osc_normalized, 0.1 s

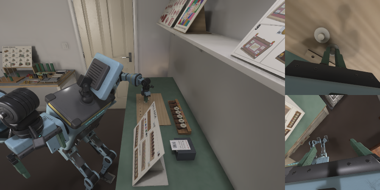R 376 -381 385, 0 0 -100, 0 -100 0, 110. L 258 578 27, -1 1 -100, 81 -59 -1, 17. Base. Camera 794 -489 793, -41 76 -51, 88 47 0

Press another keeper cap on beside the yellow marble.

[0.000, 0.000, 0.000, 0.000, 0.000, 0.000, -1.00, 0.000, 0.000, 0.000, 0.000, 0.000, 0.000, 1.00, 0.000, 0.000, 0.000]
